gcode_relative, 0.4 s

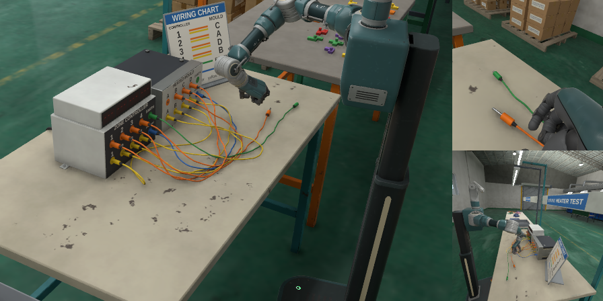R 411 -284 941, 11 -44 -89, -97 -26 2, 14, tips 17 27 106, 17 67 108, 7 44 74, -10 41 65, -21 39 59. Base. Camera 107 1688 1948, 16 -83 -53, -97 -24 7

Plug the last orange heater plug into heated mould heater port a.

G91 G1 X-41.8 Y-34.6 Z-44.0 A-0.5 B-1.0 C-14.0 S13.5
